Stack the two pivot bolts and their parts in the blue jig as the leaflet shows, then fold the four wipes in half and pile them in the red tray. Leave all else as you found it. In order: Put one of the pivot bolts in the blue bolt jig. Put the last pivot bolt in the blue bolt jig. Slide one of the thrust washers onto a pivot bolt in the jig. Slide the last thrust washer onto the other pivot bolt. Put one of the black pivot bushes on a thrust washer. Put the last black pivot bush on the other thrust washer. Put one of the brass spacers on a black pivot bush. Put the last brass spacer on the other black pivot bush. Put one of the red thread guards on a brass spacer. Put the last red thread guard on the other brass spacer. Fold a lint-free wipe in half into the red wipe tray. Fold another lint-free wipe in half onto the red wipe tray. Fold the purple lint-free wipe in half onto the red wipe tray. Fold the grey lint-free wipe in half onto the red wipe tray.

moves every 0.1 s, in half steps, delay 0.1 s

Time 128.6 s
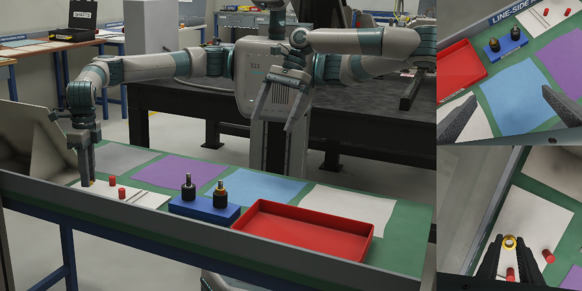C520 R408647574500600500516500599027e406580661 L539607594465589471437500577128e643545585

R592484471500468500500
R593484472501466499500
R592484474501466499500
R592484474500466500500
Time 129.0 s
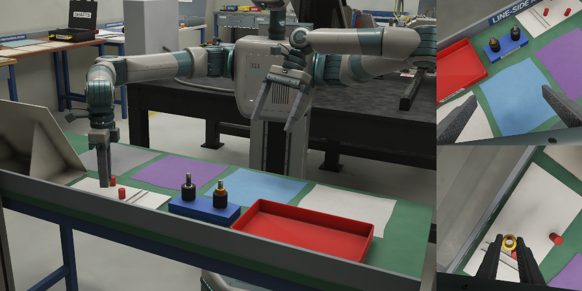C520 R422645569500600500499500600027e410579655 L539607594465589471437500577128e642544585

R591482475499466499500
R591478478499466499500
R591472484499468499500
R588464489500472500500
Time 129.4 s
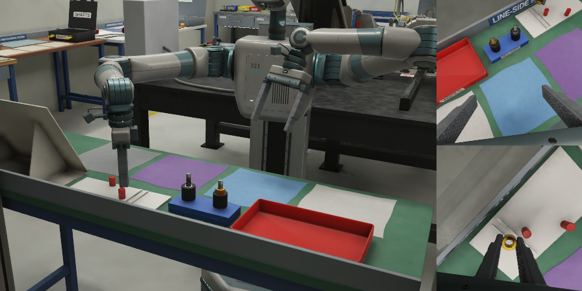C520 R436642565500600500481500598027e415578649 L539607594465589471437500577128e642544585

R586456493500476500500
R583452496500478500500
R582448498500478500500
R583448499500478500500
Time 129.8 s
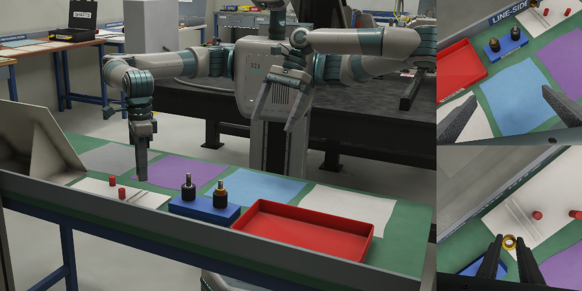C520 R449636564500600500468500595027e419575645 L539607594465589471437500577128e642544585

R583448499500478500500
R585452500500478500500
R583458499500480500500e540472469
R583470499501482499500
